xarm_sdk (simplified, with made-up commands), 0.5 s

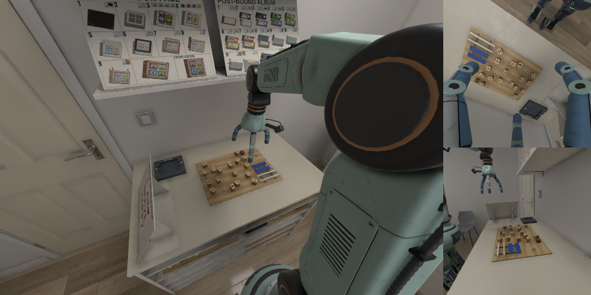R 417 -102 344, 0 0 -100, 2 100 0, 138, tips 0 -77 147, 67 39 147, -67 39 147. Base. Camera 47 177 722, 70 -29 -65, -39 -92 0
arm.set_servo_cartesian([417.3, -101.7, 343.7, 179.9, 0.0, 179.1])
arm.set_gripper_position(828)
arm.move_thumb(0.0, -77.4, 146.8)
arm.move_index(66.8, 38.6, 147.0)
arm.move_middle(-66.8, 38.6, 147.0)
base.move(0.0, 0.0, 0.0)

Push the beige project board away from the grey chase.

arm.set_servo_cartesian([465.5, -69.1, 254.0, 179.5, 0.8, 171.4])
arm.set_gripper_position(749)
arm.move_thumb(0.0, -71.3, 146.9)
arm.move_index(60.2, 34.7, 147.1)
arm.move_middle(-60.2, 34.7, 147.1)
base.move(-0.2, 0.0, 0.0)
